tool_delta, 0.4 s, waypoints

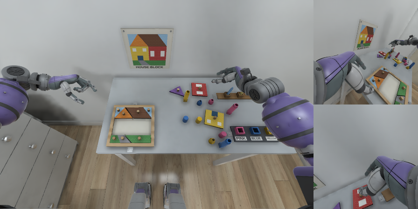R 285 454 424, -58 69 43, 59 0 81, 26, tips 15 18 125, 15 75 126, 6 43 74, -10 40 66. L -297 455 322, 66 64 -38, -50 0 -86, 38, tips 15 -10 124, 15 -83 125, 6 -44 74, -10 -40 66. Base. Head 0 59. Camera 591, 0 86 52, 100 0 0

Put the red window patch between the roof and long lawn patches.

R451500574500499499499t500500500i500500500m500500499r500500499 L500500500500500500501t500500500i500500500m499500500r500500500 B500500500
